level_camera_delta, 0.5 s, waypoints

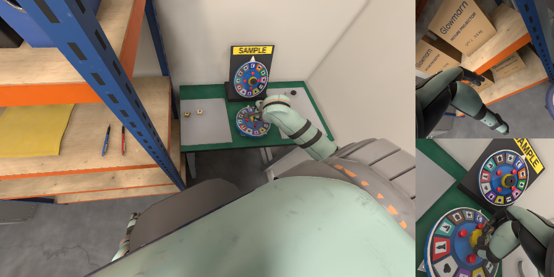R 224 535 380, 0 100 0, 16 0 99, 3, tips 15 26 90, 15 47 91, 5 37 56. L -280 823 -45, 0 100 0, 42 0 -91, 81, tips 13 10 103, 18 -89 104, 3 -90 105. Base. Camera 904, 4 89 45, 100 -4 0

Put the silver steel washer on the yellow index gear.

R500507501500498499497t500504499i500498499m500500500 L500500500500500500500t500500500m500500500 B500500500
